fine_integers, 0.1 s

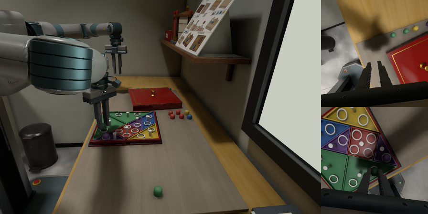R 450 -98 859, 0 0 -100, -64 -77 0, 24. L 468 404 969, 0 0 -100, 98 -17 0, 22. Base. Camera 598 -800 1247, 12 91 -40, 99 -12 4
44998,-9821,85860,-29521,10700,75,2369,46804,40380,96947,-24064,-20171,-72,2210,0,0,0

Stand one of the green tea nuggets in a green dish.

44996,-9756,85488,-29514,10695,78,2166,46817,40398,96933,-24063,-20168,-80,2210,2,-2,1
